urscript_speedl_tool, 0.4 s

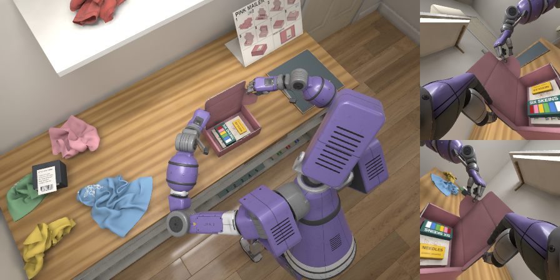R 207 1194 747, -40 90 18, -92 -40 -4, 9, tips 14 29 124, 16 63 125, 6 43 73, -10 40 65. L -8 1194 611, 1 90 43, -43 40 -81, 9, tips 13 -29 124, 15 -63 125, 7 -44 72, -10 -41 64. Base. Camera 2212, 2 92 40, 100 -2 0

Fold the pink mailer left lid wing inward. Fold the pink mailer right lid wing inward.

speedl(in_tool([0.008, 0.003, 0.000, 0.00, -0.01, 0.16]), a=5) # right
rq_move(255) # right
set_thumb([-0.001, 0.010, -0.002]) # right
set_index([0.001, -0.010, -0.003]) # right
set_middle([0.000, 0.000, -0.006]) # right
set_ring([0.000, 0.000, -0.006]) # right
speedl(in_tool([0.008, -0.003, -0.002, 0.00, -0.03, -0.17]), a=5) # left
rq_move(232) # left
set_thumb([0.000, 0.000, 0.000]) # left
set_index([0.000, -0.004, 0.000]) # left
set_middle([-0.002, 0.000, 0.003]) # left
set_ring([0.000, 0.000, 0.000]) # left
set_base([0.000, 0.000, 0.000])
